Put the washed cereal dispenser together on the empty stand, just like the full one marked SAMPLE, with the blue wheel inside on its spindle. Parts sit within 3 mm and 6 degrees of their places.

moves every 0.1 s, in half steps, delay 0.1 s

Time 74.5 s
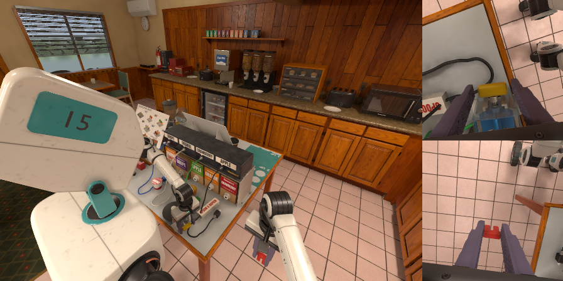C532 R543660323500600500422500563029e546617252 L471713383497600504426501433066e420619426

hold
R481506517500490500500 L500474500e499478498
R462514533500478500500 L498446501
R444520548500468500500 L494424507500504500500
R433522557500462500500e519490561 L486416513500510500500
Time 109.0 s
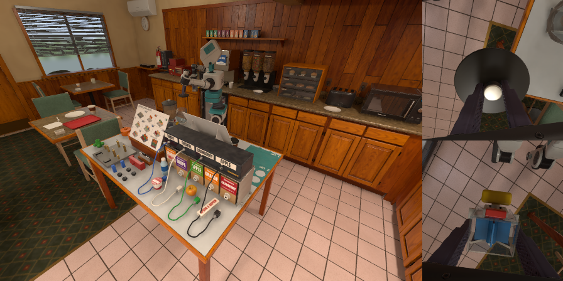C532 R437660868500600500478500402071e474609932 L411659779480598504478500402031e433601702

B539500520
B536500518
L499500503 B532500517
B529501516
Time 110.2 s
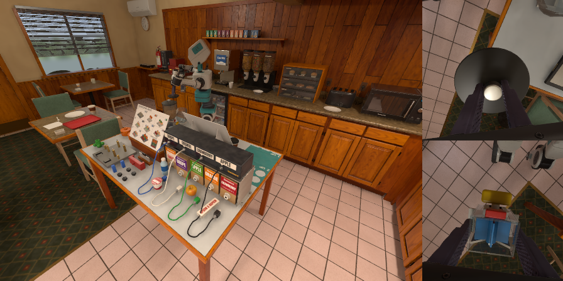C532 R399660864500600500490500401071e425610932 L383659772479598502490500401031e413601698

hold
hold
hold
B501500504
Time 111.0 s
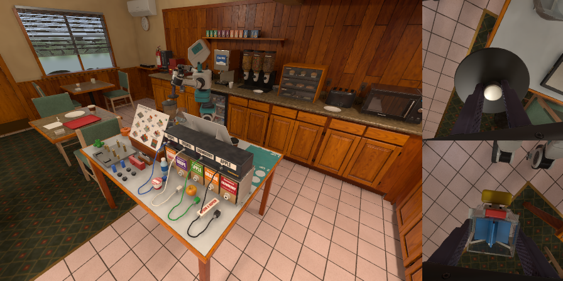C532 R396660860500600500494500400071e420610930 L383659768479598501494500400031e415601696

B505500539
R499498498 L501500497 B506500545
B507501551
B507501557
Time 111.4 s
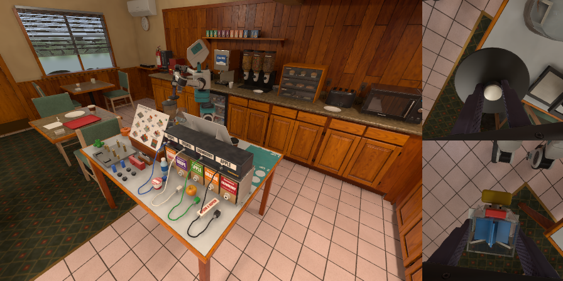C532 R388659849500600500507500400071e405609923 L387659757479598499506500400031e427601689

B508500562
B508500566
R500500500 B509501570
B510501574
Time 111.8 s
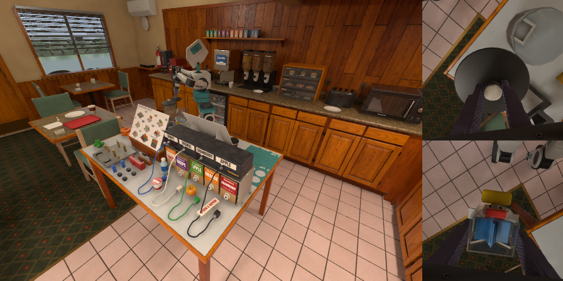C532 R379659831500600500526500403071e382609906 L397659740480598495526500403031e448601681

B510501577
B510501580
B510500581
B511500583
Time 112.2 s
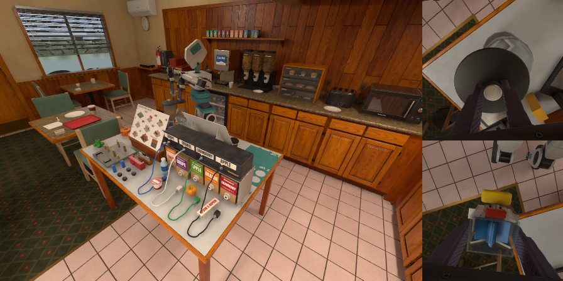C532 R373660806500600500548500412071e359609881 L412659722482598490548500412031e475601677

B511501583
B511501583
B511501582
B510501581
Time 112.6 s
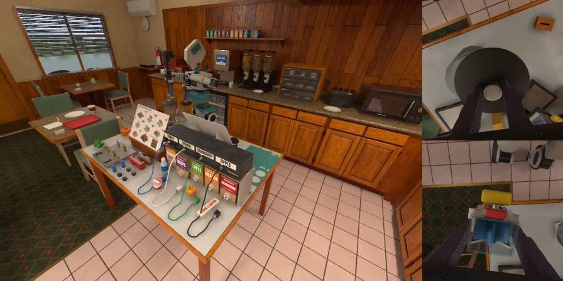C532 R374660779500600500568500427071e341609848 L432659707485598486568500427031e504601680

B510501579
B510501577
B510500574
B509500570
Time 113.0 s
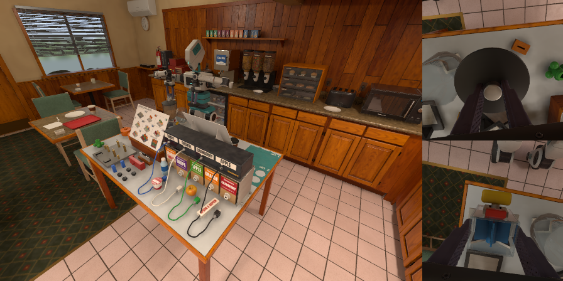C532 R380660754500600500584500446071e332609813 L454659698489598483584500445031e531601689

B508500565
B508501560
B507501555
B506500550
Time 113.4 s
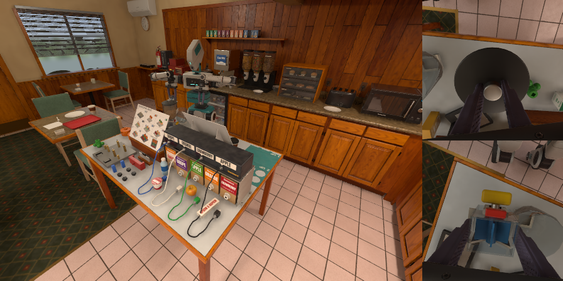C532 R390660736500600500593500463071e331609783 L473659695492598481593500463031e551601702

B506500544
B505500537
B504500530
B503500524
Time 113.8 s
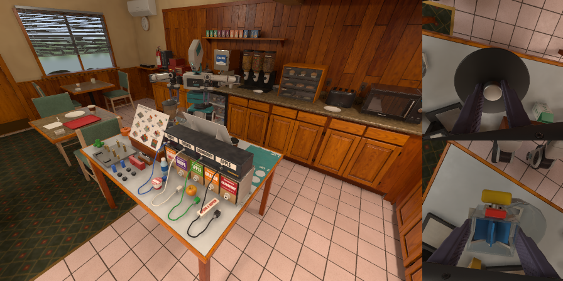C532 R398660725500600500597500475071e334609762 L486659695495598480597500475031e563601713

L498498501 B502500517
R498500501 B501500509
hold
hold
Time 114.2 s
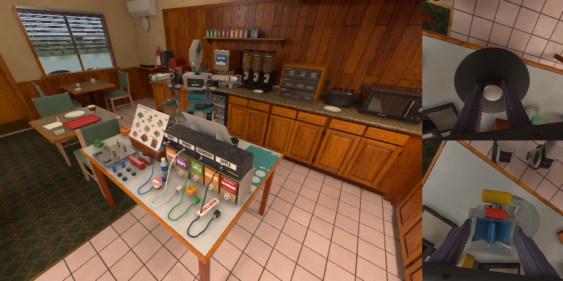C532 R401660722500600500598500479071e336609755 L490659696496598480598500479031e567601717

hold
L500500500
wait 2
R477502492500504500500
R453504481497510499500
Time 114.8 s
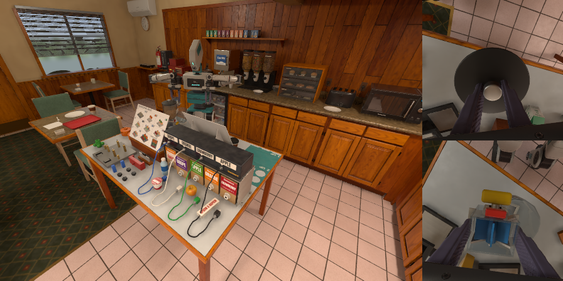C532 R400660722500600500598500479071e336610755 L490659696496598480598500479031e567601717

R430506473497514499500
R418506470496516500500
R412510466496518500500
R409512465496518500500
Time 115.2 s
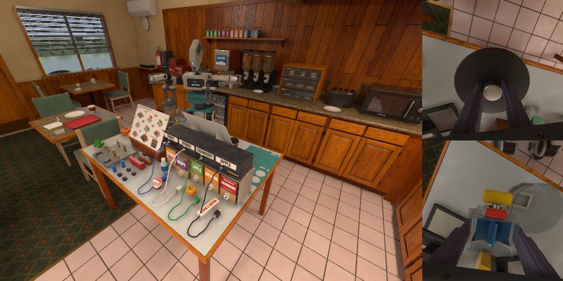C532 R384661715501600498595498468071e330613764 L490659696496598480598500479031e567601717

R410516467496518500500
R410518467496518500500
R410518467496518500500
R411518464496518500500e491506525
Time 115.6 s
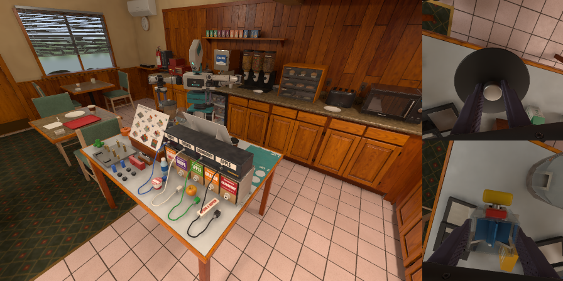C532 R364665708502600495590496456071e326617773 L490659696496598480598500479031e567601717

R411518464494518501500e494504518
R412518466494518502500e497502512
R414520467496518502500
R422520470496516500500
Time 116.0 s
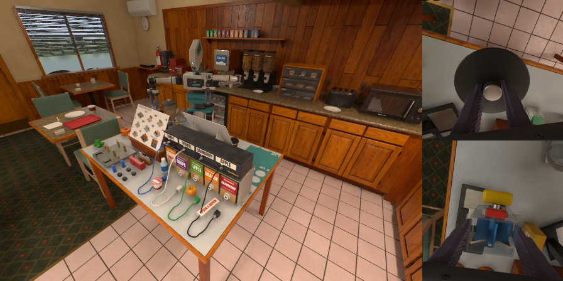C532 R345670700501600492583494444071e324618777 L490659696496598480598500479031e567601717

R448530481496510500500
R474536489
R491522495
hold
